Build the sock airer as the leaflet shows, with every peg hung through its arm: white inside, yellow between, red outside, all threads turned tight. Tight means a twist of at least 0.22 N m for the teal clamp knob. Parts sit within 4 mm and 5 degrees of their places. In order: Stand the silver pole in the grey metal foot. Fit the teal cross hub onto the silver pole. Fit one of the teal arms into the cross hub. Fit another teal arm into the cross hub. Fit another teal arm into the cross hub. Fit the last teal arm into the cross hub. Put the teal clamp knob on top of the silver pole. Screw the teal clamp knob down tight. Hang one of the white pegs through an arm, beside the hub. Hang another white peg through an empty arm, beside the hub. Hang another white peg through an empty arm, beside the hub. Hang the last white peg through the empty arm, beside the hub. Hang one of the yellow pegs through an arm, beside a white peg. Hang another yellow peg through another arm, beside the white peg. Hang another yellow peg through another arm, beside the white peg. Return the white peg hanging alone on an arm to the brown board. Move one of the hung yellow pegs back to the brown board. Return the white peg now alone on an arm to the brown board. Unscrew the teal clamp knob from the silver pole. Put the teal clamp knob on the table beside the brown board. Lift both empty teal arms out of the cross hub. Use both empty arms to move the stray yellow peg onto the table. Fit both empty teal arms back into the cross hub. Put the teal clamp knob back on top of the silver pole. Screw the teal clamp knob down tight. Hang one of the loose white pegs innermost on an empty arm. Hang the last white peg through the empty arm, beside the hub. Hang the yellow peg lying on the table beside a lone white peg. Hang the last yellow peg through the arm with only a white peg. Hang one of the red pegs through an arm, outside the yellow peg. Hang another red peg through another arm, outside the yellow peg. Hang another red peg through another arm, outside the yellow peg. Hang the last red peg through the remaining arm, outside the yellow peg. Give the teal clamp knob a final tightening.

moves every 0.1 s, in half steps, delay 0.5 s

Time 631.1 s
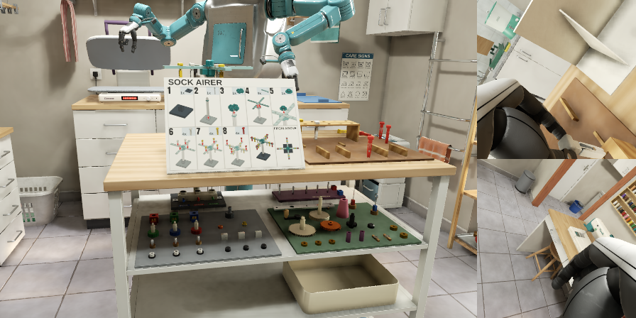C516 R362496713497600496441495420027t515518624i515576625m506544575e396475800 L549534594520598503486500599007t515470624i516439626m506456565e599451630

L419408494500534500500t500495499i500506498m500500501
Re500500500 L417410498500534500500m500501502e461470471
L413416507501536502500t501493498m500501503e454464471
L409424518501538502500
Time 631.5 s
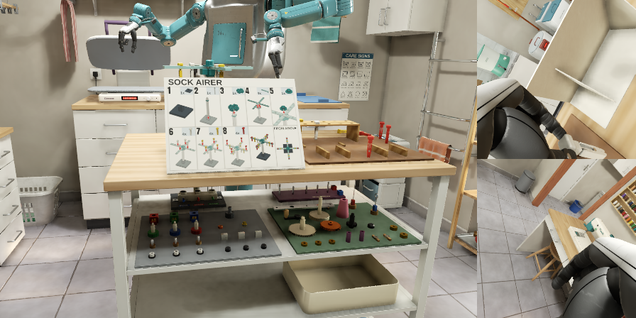C516 R362496713497600496441495420027t515518624i515576625m506544575e396475800 L533514592520598498510500599007t515469624i516439626m506455564e597448628

L404434528500538500500
L400444538500538500500
L400456548501538502500
L399468558501538502500e424472476
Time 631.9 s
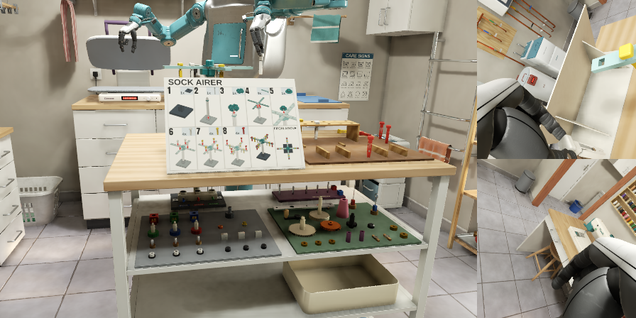C516 R362496713497600496441495420027t515518624i515576625m506544575e396475800 L516495592519598492535500594008t515470625i515439626m507456564e590444622

L402478566499536503500e420470481
L405490573499536503500
L412504581501534502500i501507498m500500501
L425518582501532502500t500494499
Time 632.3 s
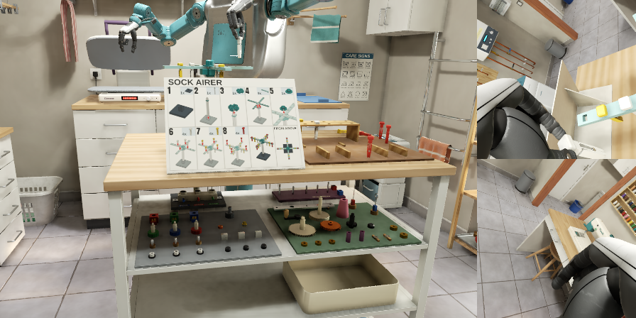C516 R362496713497600496441495420027t515518624i515576625m506544575e396475800 L496482598516598488560500580007t515470624i515439626m507456566e578437616

L441530578500526500500
L459536568501520502500
L473536557501514502500i501506499
L486530541501510502500
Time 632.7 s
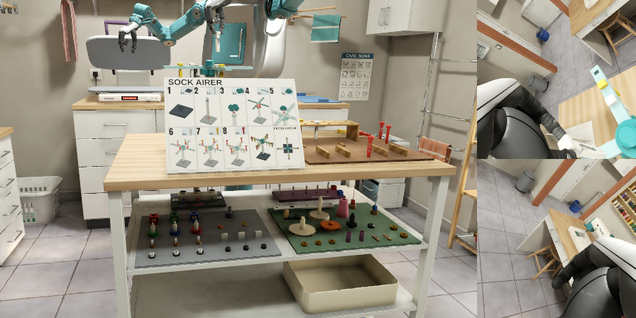C516 R362496713497600496441495420027t515518624i515576625m506544575e396475800 L475478612512598484579501562007t515470624i515439626m507456566e561432611

L493522526500506500500e479504502
L496512515
L499504506
L501502502
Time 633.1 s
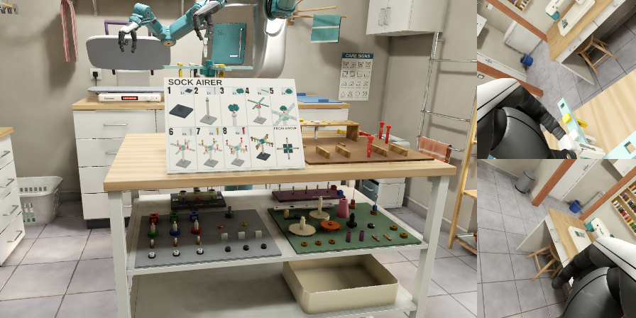C516 R362496713497600496441495420027t515518624i515576625m506544575e396475800 L463484628509598482588501547007t514470625i515439626m507456567e545433610

hold
hold
L501502502498500504500
L503506505494500506500
